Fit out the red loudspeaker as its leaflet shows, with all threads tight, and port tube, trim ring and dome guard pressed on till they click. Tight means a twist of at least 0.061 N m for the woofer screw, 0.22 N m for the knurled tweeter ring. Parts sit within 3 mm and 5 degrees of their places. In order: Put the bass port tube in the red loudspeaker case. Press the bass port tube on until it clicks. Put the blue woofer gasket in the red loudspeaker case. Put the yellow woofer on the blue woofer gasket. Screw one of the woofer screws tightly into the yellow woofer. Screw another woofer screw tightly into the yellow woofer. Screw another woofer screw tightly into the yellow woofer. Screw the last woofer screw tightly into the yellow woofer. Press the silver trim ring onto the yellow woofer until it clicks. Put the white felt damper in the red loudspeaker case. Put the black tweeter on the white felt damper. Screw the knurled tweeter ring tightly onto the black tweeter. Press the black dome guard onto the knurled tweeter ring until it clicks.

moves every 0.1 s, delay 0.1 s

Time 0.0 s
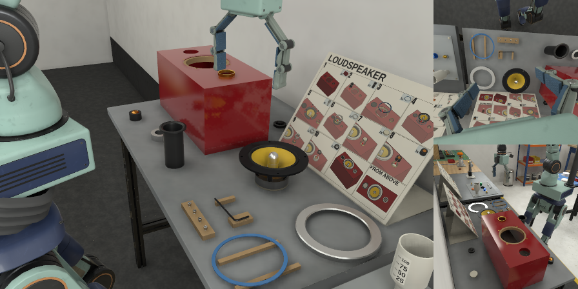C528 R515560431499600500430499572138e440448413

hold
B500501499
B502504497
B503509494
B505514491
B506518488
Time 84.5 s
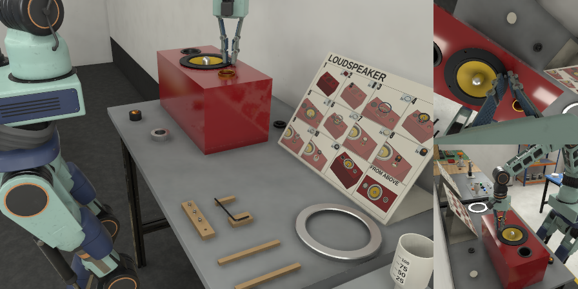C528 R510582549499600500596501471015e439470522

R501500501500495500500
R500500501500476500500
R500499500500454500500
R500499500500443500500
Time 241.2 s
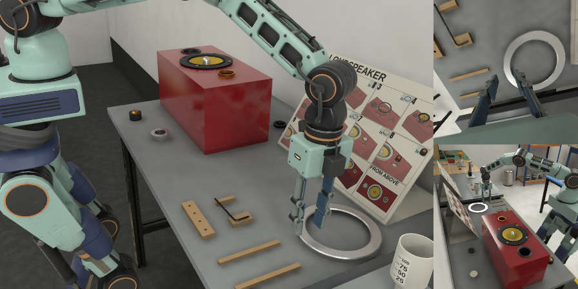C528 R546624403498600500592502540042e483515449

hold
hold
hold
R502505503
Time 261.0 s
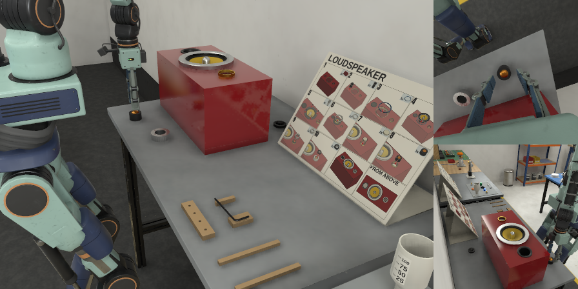C528 R431622557499600500469500595060e422468530

hold
hold
R501504497
R501509495499500500500
R501512496
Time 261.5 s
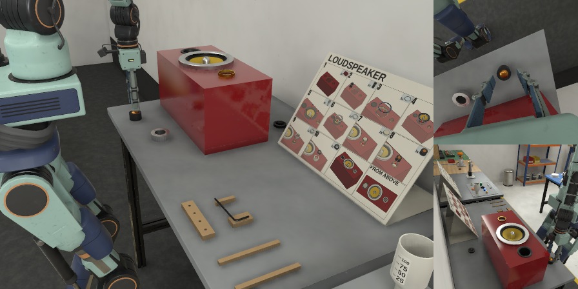C528 R431622557499600500469499595060e423469531

R500511500
R500509500
R500506500
hold
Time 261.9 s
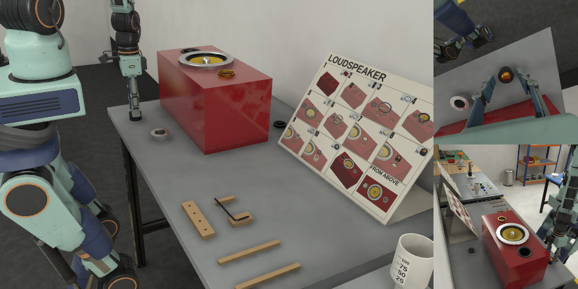C528 R431627556499600499469500595060e424472534

hold
R500500500500500500460
R500500500500500500460
R500500500500500500460
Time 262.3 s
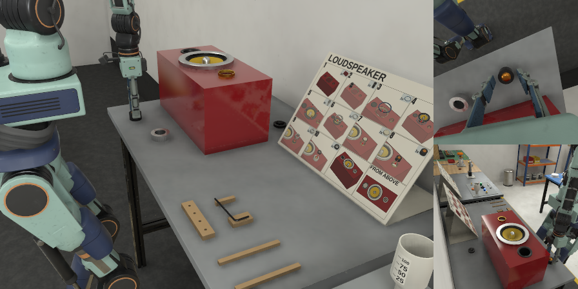C528 R431628556499600499469500595057e424473535

R500500500500500500460
R500500500500500500490
R500500500500500500490
R500500500500500500490
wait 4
R500490500
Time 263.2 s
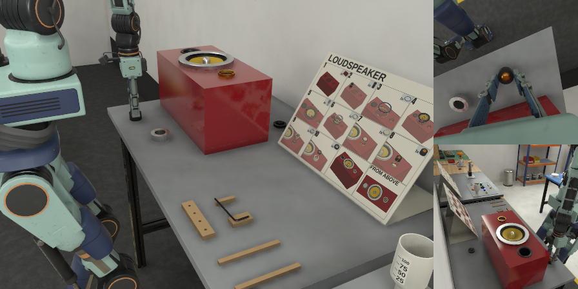C528 R431628556499600499469500595040e424473535

R500477500
R502463499
R505452498
R508446496
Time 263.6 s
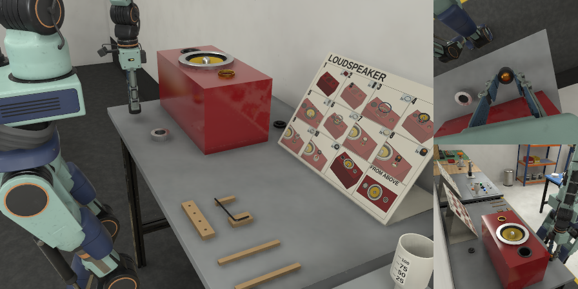C528 R432619556500600500469500595040e422466528

R511447494
R517448492
R522450491
R527453488
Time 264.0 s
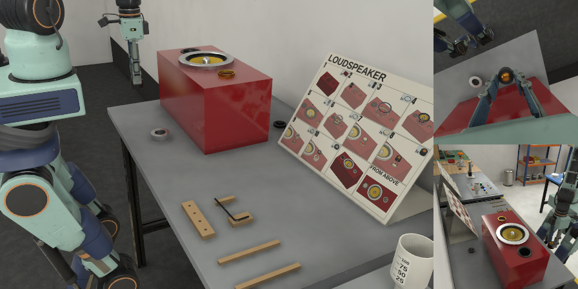C528 R437595553500600500469500595040e416453508

R532456486
R537460484
R541466483
R545471481
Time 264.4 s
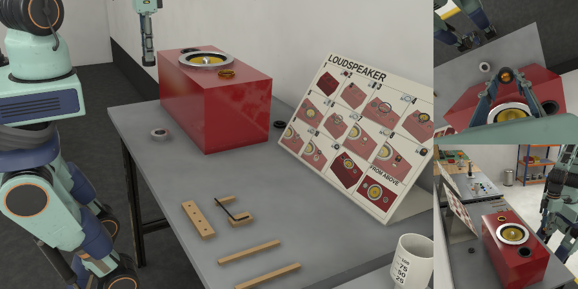C528 R450576547499600500469500595040e413448494

R547475479
R548481478
R549486478
R550491478
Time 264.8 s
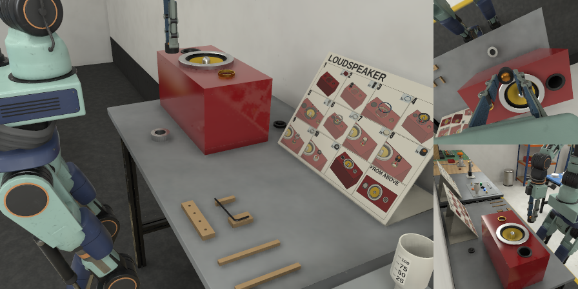C528 R470565539499600500469500595040e415448490

R551495478
R552501477499500499500
R551506477
R544513481
